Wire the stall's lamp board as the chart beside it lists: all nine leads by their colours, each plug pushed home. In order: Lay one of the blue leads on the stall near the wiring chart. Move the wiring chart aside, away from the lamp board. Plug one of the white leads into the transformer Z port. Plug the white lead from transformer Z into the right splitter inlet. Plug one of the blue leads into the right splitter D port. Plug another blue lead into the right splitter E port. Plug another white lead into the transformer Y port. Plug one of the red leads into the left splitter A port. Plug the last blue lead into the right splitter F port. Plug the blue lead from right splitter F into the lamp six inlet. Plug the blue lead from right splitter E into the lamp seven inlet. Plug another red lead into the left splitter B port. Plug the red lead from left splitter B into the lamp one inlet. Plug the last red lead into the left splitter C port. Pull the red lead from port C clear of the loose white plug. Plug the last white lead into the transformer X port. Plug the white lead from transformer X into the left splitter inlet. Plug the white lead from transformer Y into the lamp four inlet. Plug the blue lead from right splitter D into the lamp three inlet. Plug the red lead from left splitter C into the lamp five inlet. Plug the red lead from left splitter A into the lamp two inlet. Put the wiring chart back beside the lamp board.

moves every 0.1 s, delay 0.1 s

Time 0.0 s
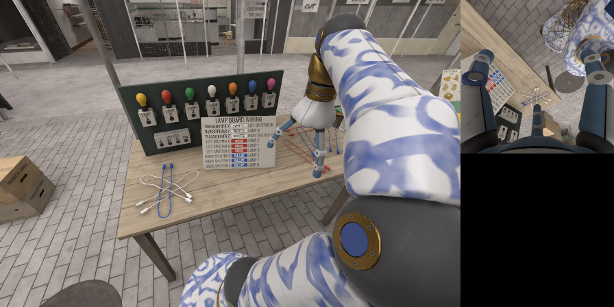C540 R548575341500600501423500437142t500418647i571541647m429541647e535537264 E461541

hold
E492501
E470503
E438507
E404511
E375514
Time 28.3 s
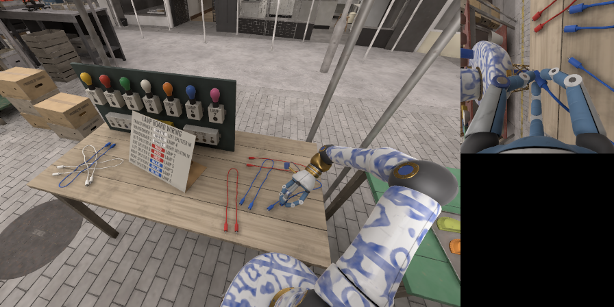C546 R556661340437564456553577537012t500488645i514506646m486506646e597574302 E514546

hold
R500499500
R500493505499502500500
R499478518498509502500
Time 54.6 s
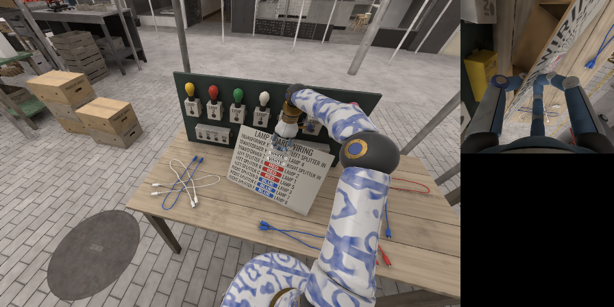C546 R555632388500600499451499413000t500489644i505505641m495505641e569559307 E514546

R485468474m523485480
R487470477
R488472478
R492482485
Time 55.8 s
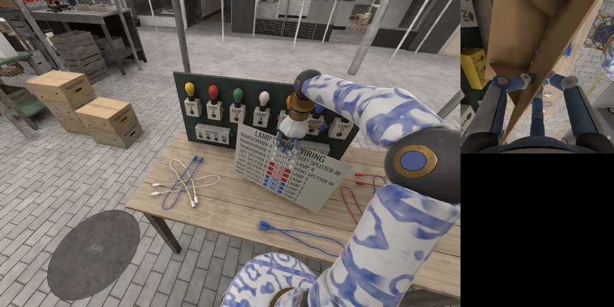C546 R557613361499600501434500425000t500490644i505503641m496503642e565540280 E514546

R525490464499516499500
R527493472499516500500
R529496483499517500500
R530498490499517500500
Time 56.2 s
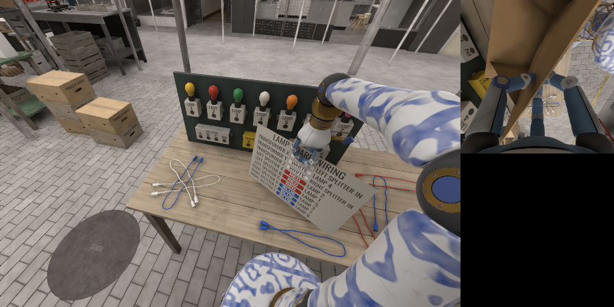C546 R567611350500600501420500440000t500490644i505503641m496503642e561535270 E514546

R529499491500517500500
R529499490500517499500
R529499489500517499500
R530499490500518499500
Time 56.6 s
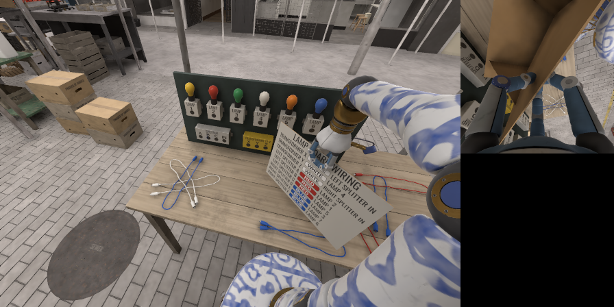C546 R579611346500600500408500461000t500490644i505503641m496503642e561535267 E514546

R529499490500518499500
R529499492499517499500
R528499493499516500500
R528499494500516500500
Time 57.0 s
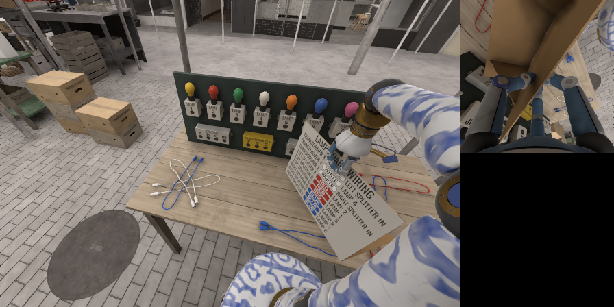C546 R591611342500600500401500486000t500490644i505503641m496503642e564535267 E514546

R528499493500516499500
R528499493500516499500
R528499494500516499500
R528499494500516499500
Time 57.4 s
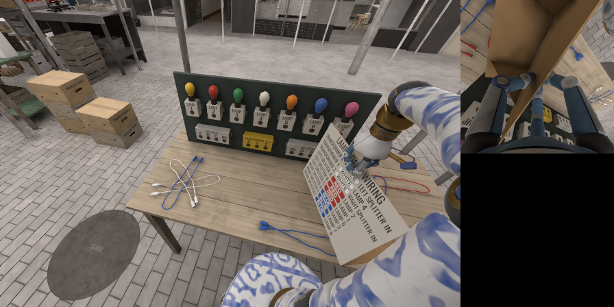C546 R603611339499600500400499509000t500490644i505503641m496503642e567536268 E514546

R526499495500515499500
R516500496500509500500
R506499498
R500499500500501499500
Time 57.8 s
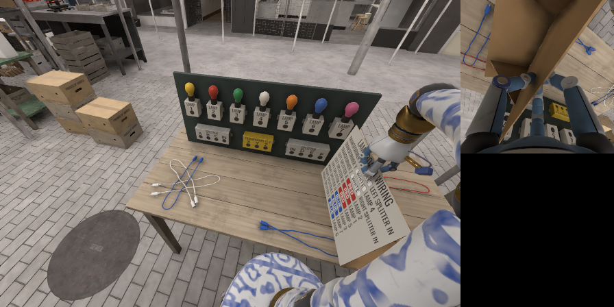C546 R611611337499600500403499525000t500490644i505503641m496503642e570538268 E514546

hold
R500499500
hold
B500497500
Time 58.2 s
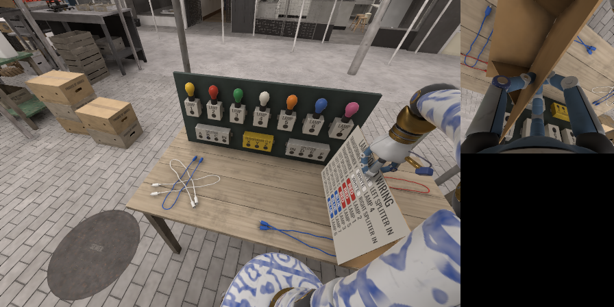C546 R611611337500600500403500526000t500490644i505503641m496503642e570537268 E514546

B500491500
B500485500
B500479500
B500472499
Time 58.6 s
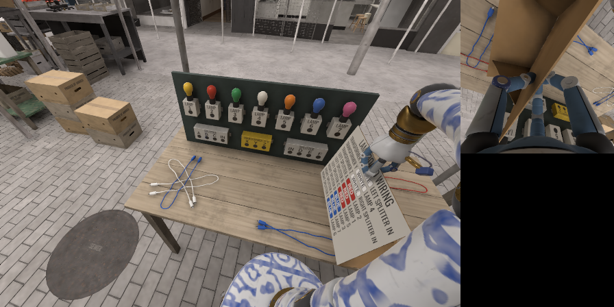C546 R611611337500600500403500526000t500490644i505503641m496503642e571537268 E514546

B500466499
B500461499
B500457500
B499452500
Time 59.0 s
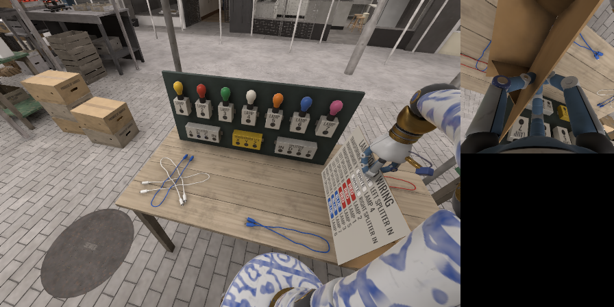C546 R611611337500600500403500526000t500490644i505503641m496503642e570537268 E514546

B499448499
B500445499
B500443499
B499442499
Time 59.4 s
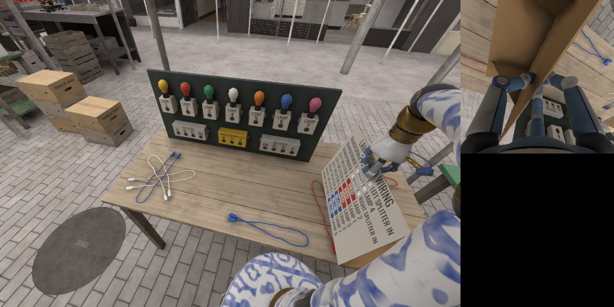C546 R611611337500600500403500526000t500490644i505503641m496503642e573537267 E514546

B499441499
B500440499
B500440499
B500442499
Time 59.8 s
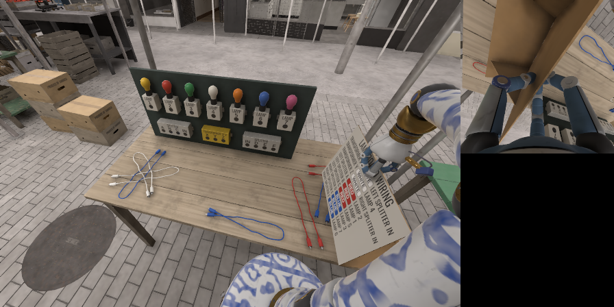C546 R611611337500600500403500526000t500490644i505503641m496503642e573537267 E514546

B499445499
B499447500
B500450500
B500454499
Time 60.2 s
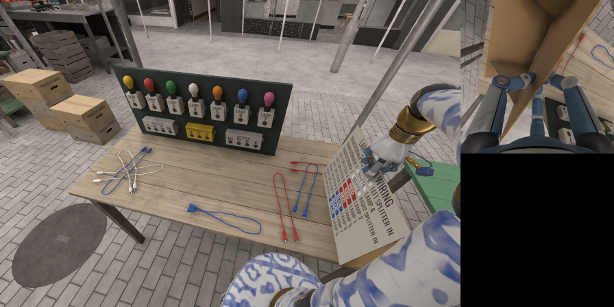C545 R611611337500600500403500526000t500490644i505503641m496503642e570537268 E514546

B500459499
B499464500
B500470500
B500476499
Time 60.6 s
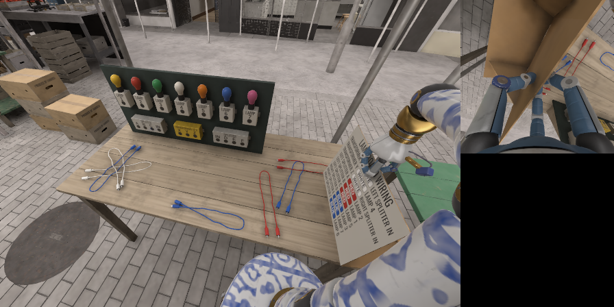C546 R611611337500600500403500526000t500490644i505503641m496503642e570537268 E514546

B500482499
B500488500
hold
hold
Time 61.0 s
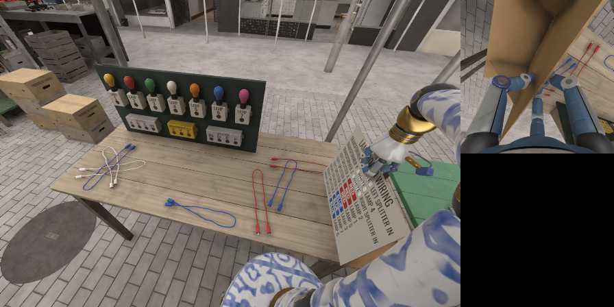C546 R611611337500600500403500526000t500490644i505503641m496503642e570537268 E514546

hold
hold
hold
hold
